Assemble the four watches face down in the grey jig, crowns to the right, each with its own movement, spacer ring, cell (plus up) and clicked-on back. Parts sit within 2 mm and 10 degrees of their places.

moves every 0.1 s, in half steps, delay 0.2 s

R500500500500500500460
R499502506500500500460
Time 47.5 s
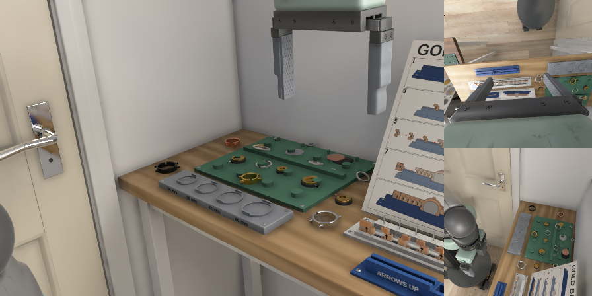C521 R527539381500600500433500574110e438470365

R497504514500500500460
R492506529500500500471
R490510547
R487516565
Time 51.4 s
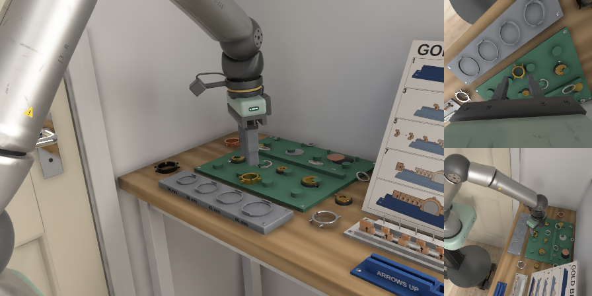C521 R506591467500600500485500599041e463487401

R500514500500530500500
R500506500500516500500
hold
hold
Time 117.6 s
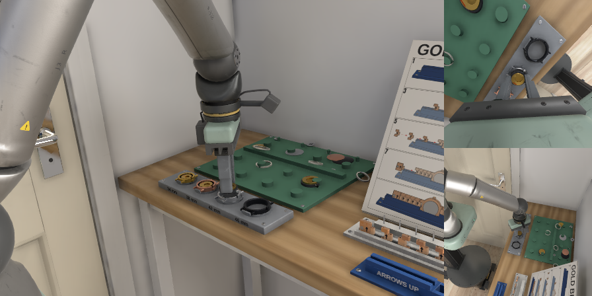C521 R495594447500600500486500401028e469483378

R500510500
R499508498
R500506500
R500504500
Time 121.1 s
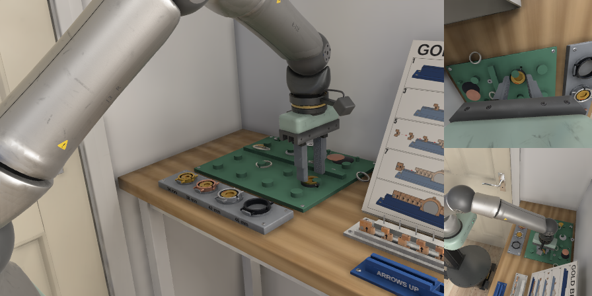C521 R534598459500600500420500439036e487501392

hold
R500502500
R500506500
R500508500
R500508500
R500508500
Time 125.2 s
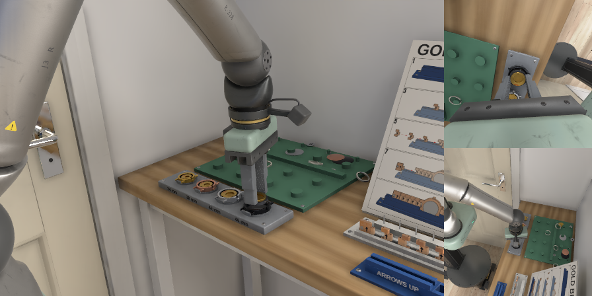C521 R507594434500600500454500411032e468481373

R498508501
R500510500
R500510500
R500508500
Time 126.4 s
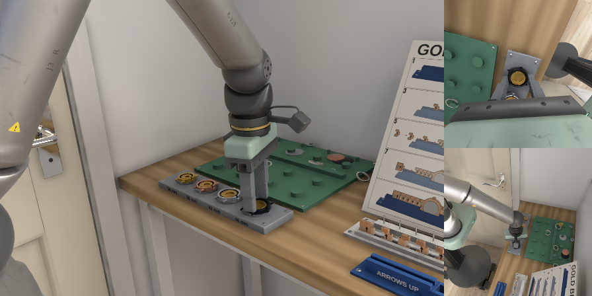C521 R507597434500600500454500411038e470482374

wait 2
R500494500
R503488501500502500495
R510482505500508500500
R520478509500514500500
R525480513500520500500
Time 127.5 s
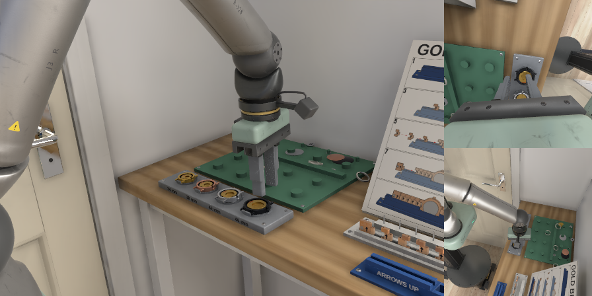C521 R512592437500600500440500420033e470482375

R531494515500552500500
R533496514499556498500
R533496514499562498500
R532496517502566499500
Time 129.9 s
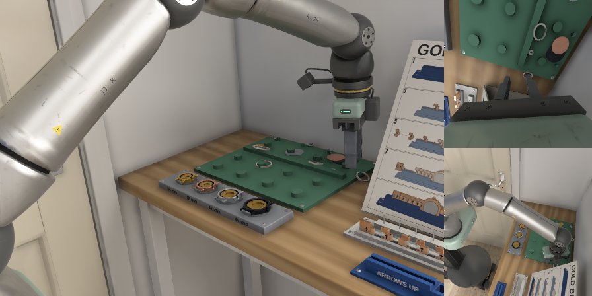C521 R555592458502600499548500588033e483507409

R518522510500526500500
R512516504500516500500
R506510501501510497500
R500504500
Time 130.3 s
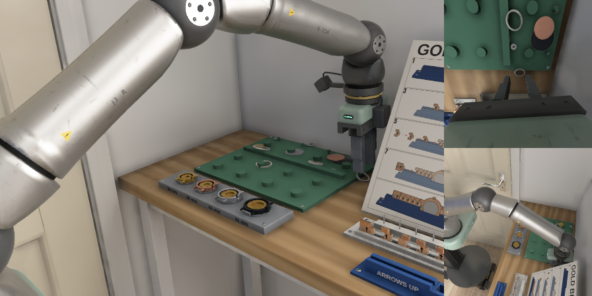C521 R560597460502600499568499573033e486514413

R498504501500502500500
R500502500
hold
hold
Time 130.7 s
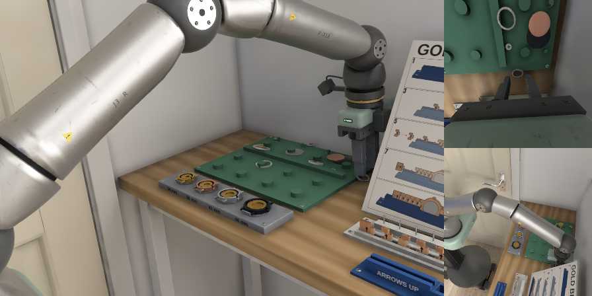C521 R561598461503600499572498569033e487515413

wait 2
R500502500
R500504500
R500508500501498502500
R499510498
R501512497
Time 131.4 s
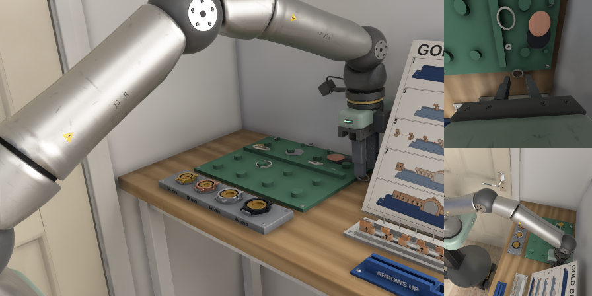C521 R561599461503600499572498569033e487515413

R500510500
R500508500
R500504500
R500502500
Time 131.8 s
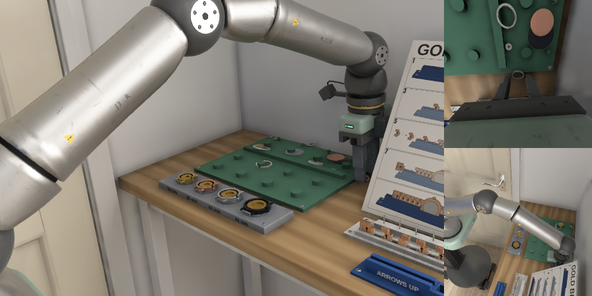C521 R561601460502600500571499570033e487516413

R500502500500500500490
R500500500
hold
hold
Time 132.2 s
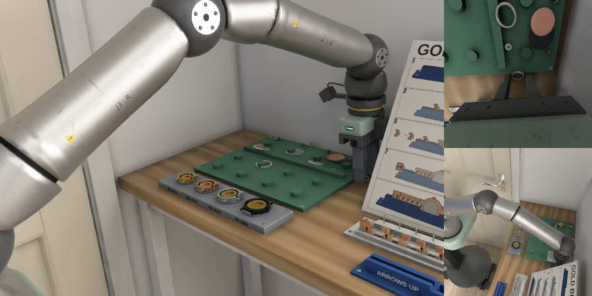C521 R561602460502600500571499570025e488516413

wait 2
R500496500
R500490500
R500480500
R498474501
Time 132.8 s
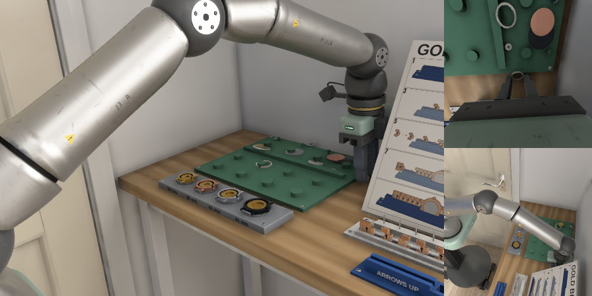C521 R561601460502600500571499570026e487516413

R491472501
R481470503501496497500
R460470504501492494500
R438474507500488493500
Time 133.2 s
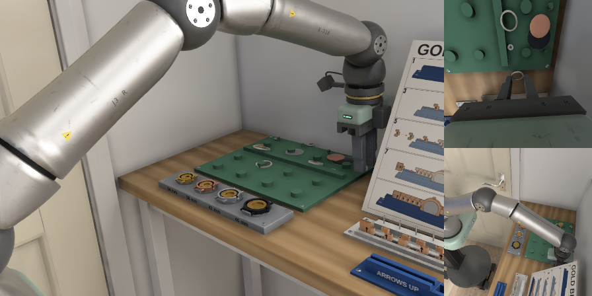C521 R560595461503600500571498570026e486513413

R420478509497484492500
R409480511498480489500
R402484511498478489500
R401488512497476488500e431444482
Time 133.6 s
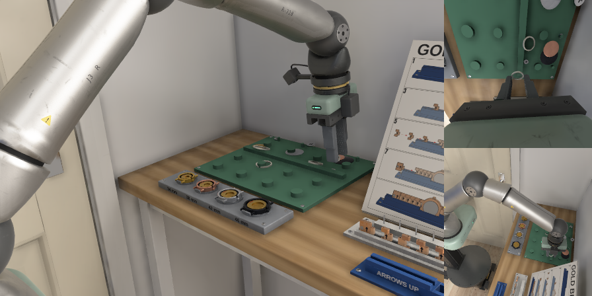C521 R545590462509600500563495577026e475501411

R402494511496476486500
R401496512494474487500
R401496512494472487500
R402500511493472485500
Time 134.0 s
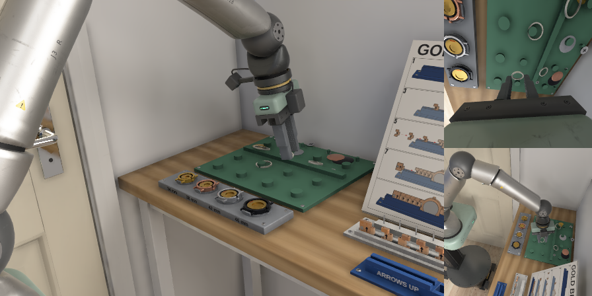C521 R523588465519598500547491588026e459488407

R402502511493474485500
R402504513493474485500
R404508510491476487500
R407512510490478488500
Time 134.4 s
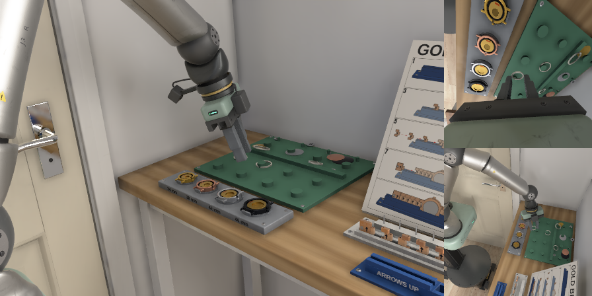C521 R501588467530595500526491596026e445481405

R418516510491478489500
R432516508494480490500
R453518504495484492500
R472518504493488493500
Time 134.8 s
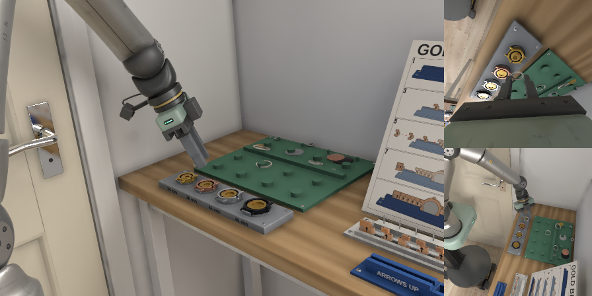C521 R482591469539592500508496600026e434479405

R487514501495492496500
R494510502498496497500
R500506500499498498500
hold
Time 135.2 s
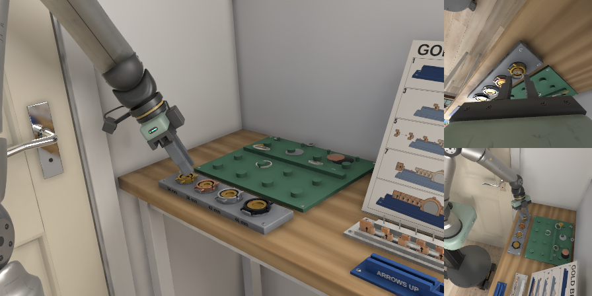C521 R476594470543590500500500600026e430479407

hold
hold
hold
hold
hold
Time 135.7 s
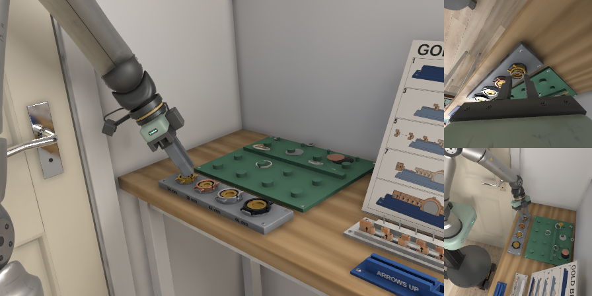C521 R476594470544590500499500600026e430480408

hold
R498502501
R498504501
R498506501
R500506500
R500504500
R500504500
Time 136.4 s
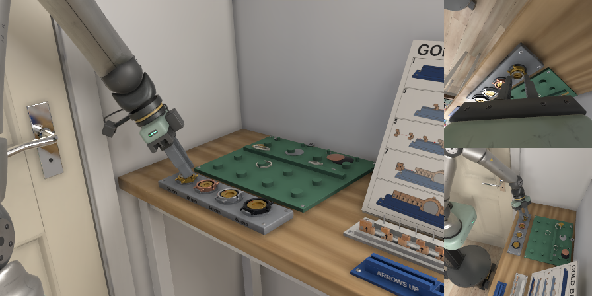C521 R476595470544590500499500600026e430480408

hold
hold
R500500500500500500506
hold
hold
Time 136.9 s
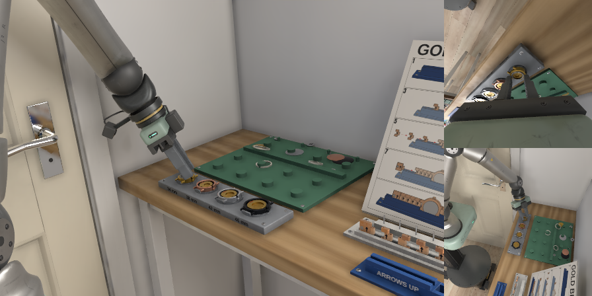C521 R476596470544590500499500600026e430480409

hold
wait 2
R501494502
R504486502498498501505
R516480502498496504500
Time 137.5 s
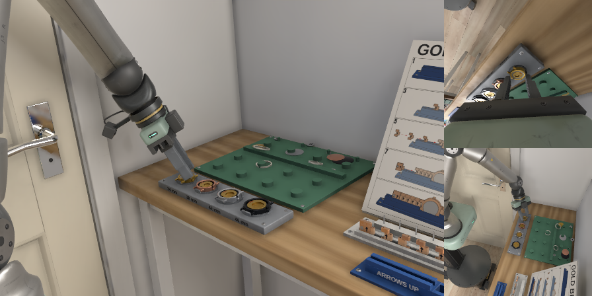C521 R476596470544590500499500600032e430480408

R533476503495492508500
R558474508492488510500
R577478512491484513500
R590486514489480516500
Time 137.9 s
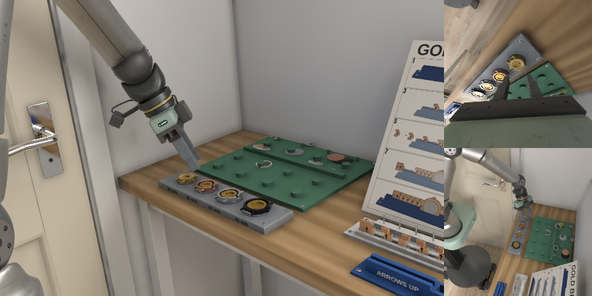C521 R481591471540592500494503600037e432479406

R594490513489478519500
R598496515490474521500
R598500515491472523500
R598504515489472524500
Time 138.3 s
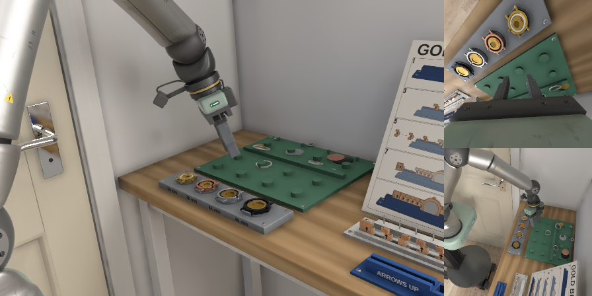C521 R501588474528596497478509597037e445483408

R597506514491470523500
R597510514494470523500
R594514513495472522500
R581520515497474521500
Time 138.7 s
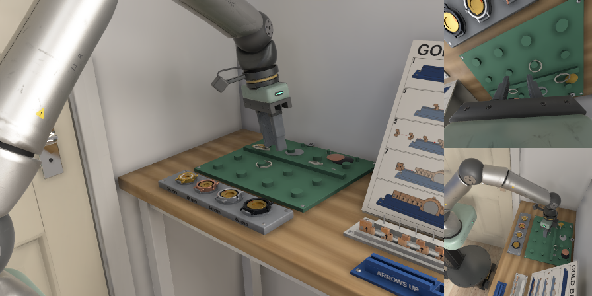C521 R523589477511599494456510589037e464494413

R565522513497476518500
R545524507498480516500
R528524503499484513500
R513516501501490509500
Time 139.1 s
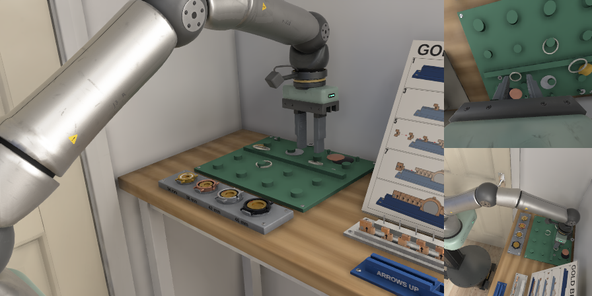C521 R539593480496600492439504579037e482513418

R504510502500494504500
hold
R500502500500498500500
R500500500
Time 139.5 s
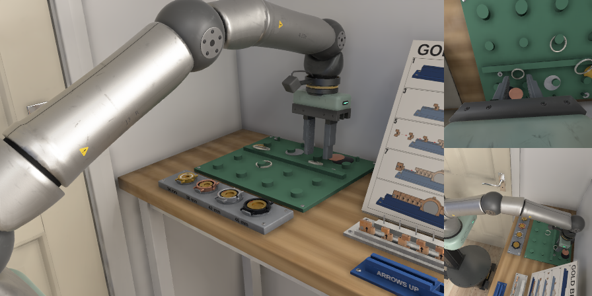C521 R542596480491599491433500574037e487522420

hold
hold
hold
hold
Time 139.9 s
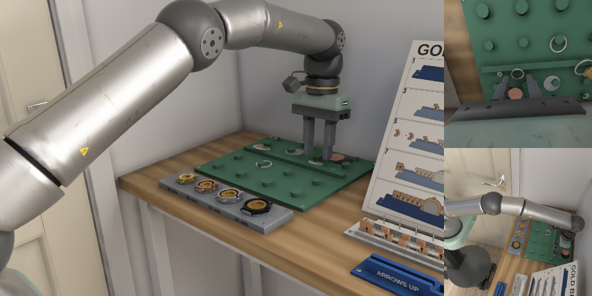C521 R542596480491599491432500574037e487522420

R500502500
R500506500
R500508500
R499508498
R499510498
R499510498501502502500
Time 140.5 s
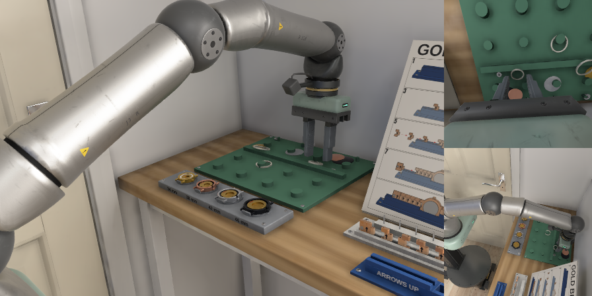C521 R541598480491599491432500574037e487523420

R500508500
R500504500500500500500
hold
R500500500
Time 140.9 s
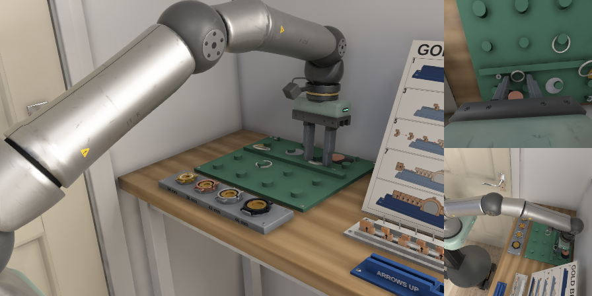C521 R541600480490599492433499574037e487523419

R500500500500500500491
hold
R500500500
hold
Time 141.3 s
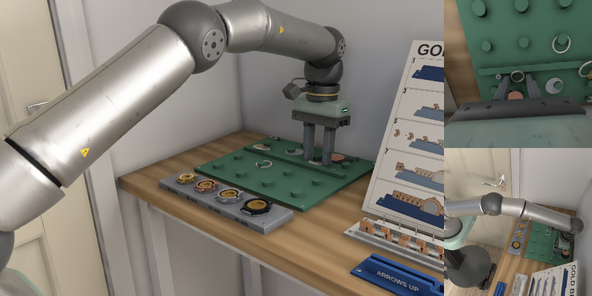C521 R541600480490599492433500574029e487523420

hold
R500500500500500500497
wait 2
R500496500
R500490500
R499480498
R493472497
R477468491502500496500
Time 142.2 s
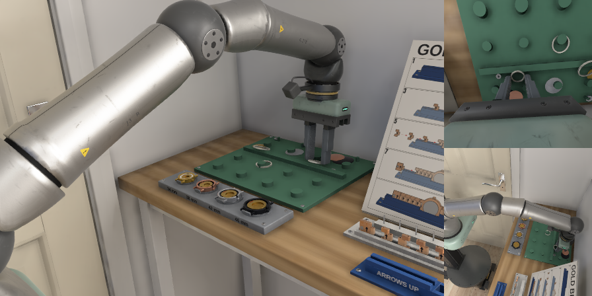C521 R541599480490599492433500574030e487523419

R458466487504500495500e473428465
R438468478506500494500
R422476472507500493500
R408480469510500489500
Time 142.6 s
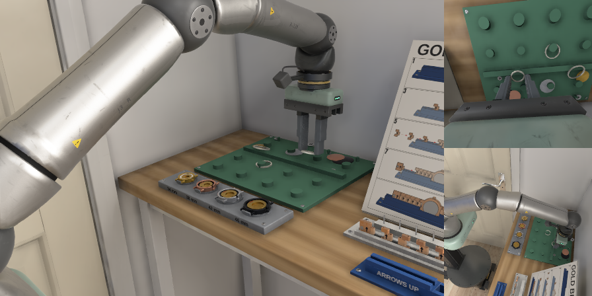C521 R536592478493599493433500574030e483513415

R405488466510500489500
R403496465510500489500
R403500465511500488500
R405504466511500488500
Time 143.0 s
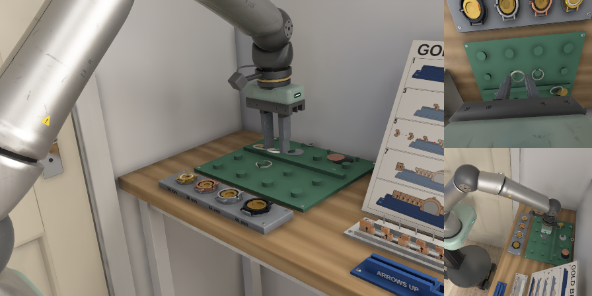C521 R517588472500600500433500574030e469492404

R410510467511500491500
R421516470509500492500
R434520476508500490500
R454522484506500491500
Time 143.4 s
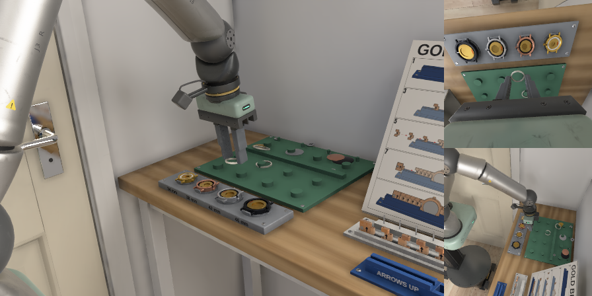C521 R497589464510599509433500574030e453479395

R473520491506500494500
R488516496505500497500
R494512499503500498500
R500506500
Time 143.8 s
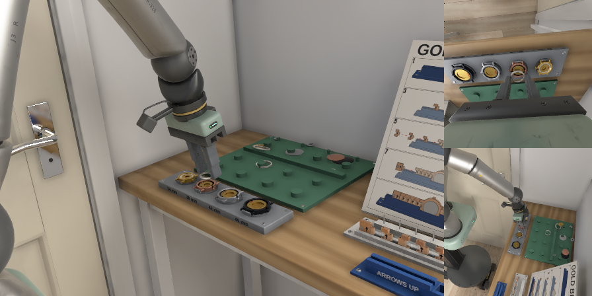C521 R486593460516598515433500574030e445476391

hold
hold
hold
hold
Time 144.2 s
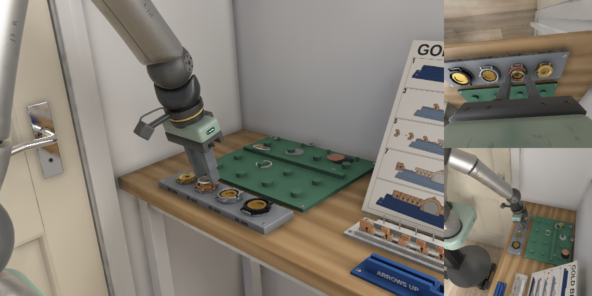C521 R485595460517597516433499574030e445476392

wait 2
R500502500
R500504500
R500504500499500498500
R500506500
R498506501
R500506500
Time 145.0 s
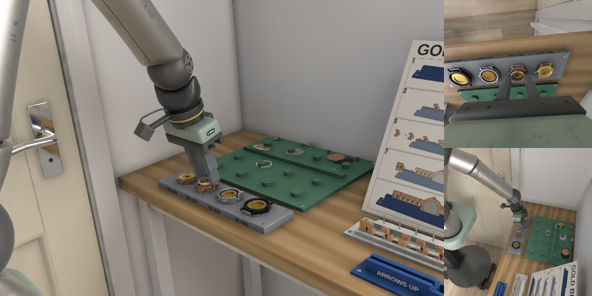C521 R486595460518597516433500574030e445476392

hold
R500502500
R500502500
hold
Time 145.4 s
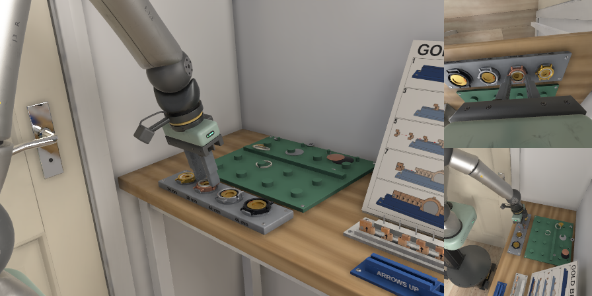C521 R485596460518597516433500574030e446476393

hold
R500502500500500500506
R500500500
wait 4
R501494502
R505488504500500500505
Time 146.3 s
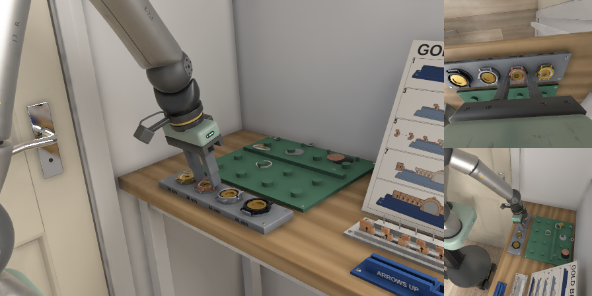C521 R485596460518597516433500574036e445476393

R516482514499500503500
R529480527496500505500
R547484543493500507500
R563488557491500508500
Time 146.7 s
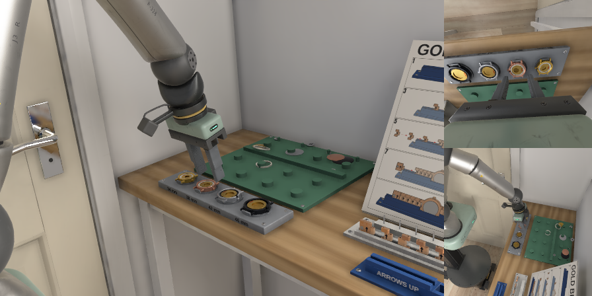C521 R488593462517597515433500574041e446476393

R576498566492500510500
R577506567492500510500
R568514561490500511500
R557520551490500511500
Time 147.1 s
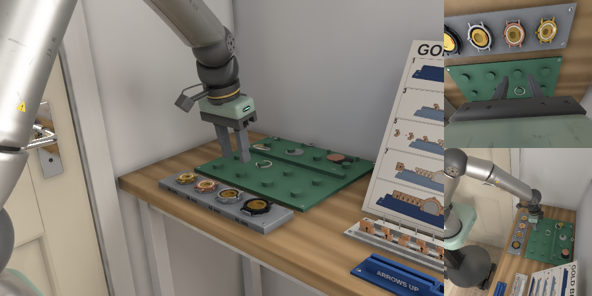C521 R502592475510599509433500574041e457484401

R540524536493500507500
R524524523494500506500
R512516511496500505500
R505512504497500502500
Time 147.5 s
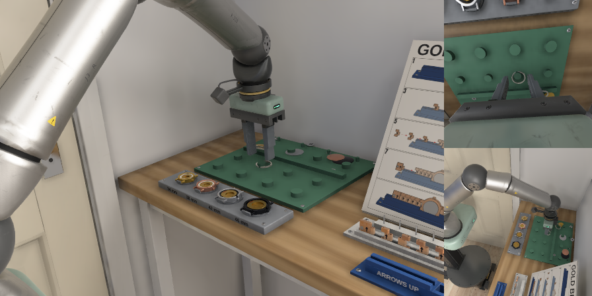C521 R513596485502600502433500574041e469498413

hold
hold
R502500499
hold
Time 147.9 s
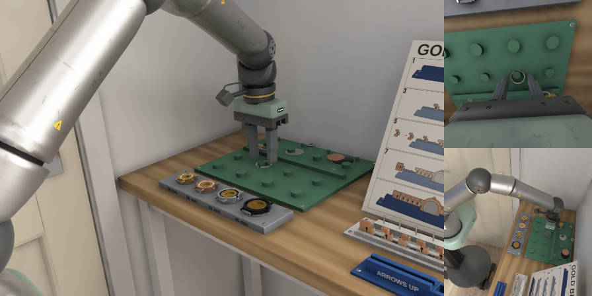C521 R514598486501600500433501574041e471502416

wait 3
R500502500
R500504500501500502500
R500506500
R500508500
R498508501
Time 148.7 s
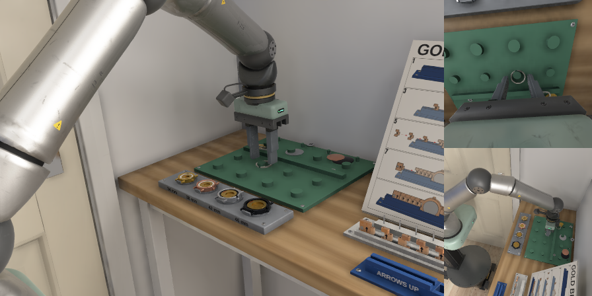C521 R514599486500600500433500574041e472502416

R500508500
R500506500
R500504500e508504497
hold
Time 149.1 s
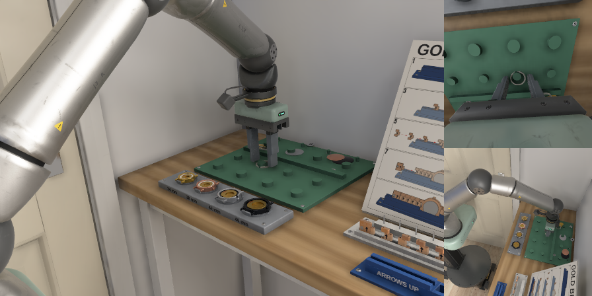C521 R514600486500600500433500574041e472502416

hold
hold
R500500500500500500491
hold
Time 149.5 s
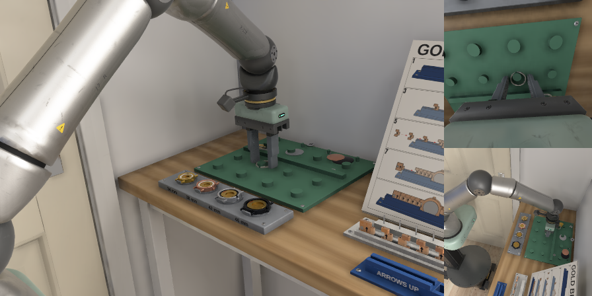C521 R514601486500600500433500574041e473503416

hold
hold
R500500500500500500497
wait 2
R500496500
R499488498
R498478497
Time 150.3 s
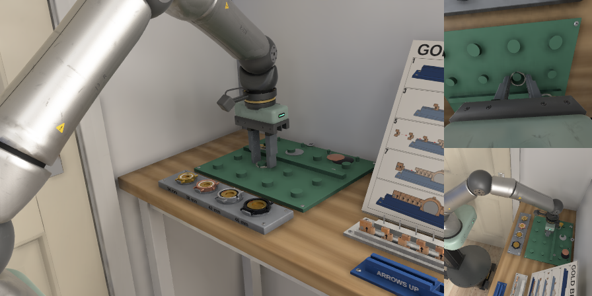C521 R514601486500600500433500574034e473503416

R496472491
R488468474
R478468455
R468472432
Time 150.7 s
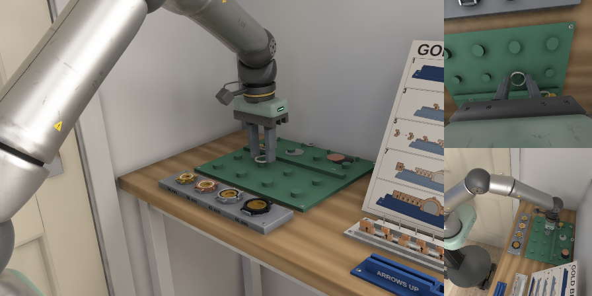C521 R514597485500600500433500574034e472500414

R460480416
R454488406
R453498404
R458506413
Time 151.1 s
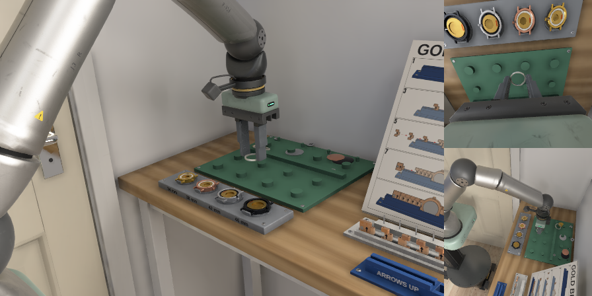C521 R507591471500600501433500574034e465489403

R465512427
R474516448
R483518466
R491514482
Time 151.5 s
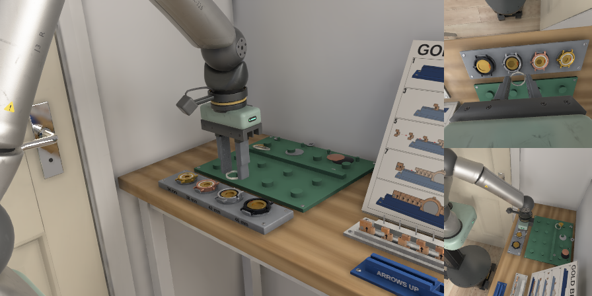C521 R498592452500600501433500574034e456480392

R498510494
R501506497
hold
hold
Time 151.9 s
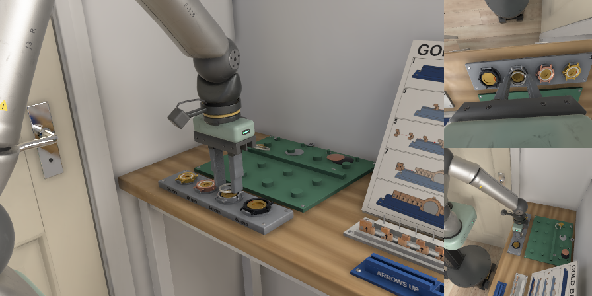C521 R495595447500600500433500574034e455479390

hold
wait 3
R498502501
R498504501
R500506500
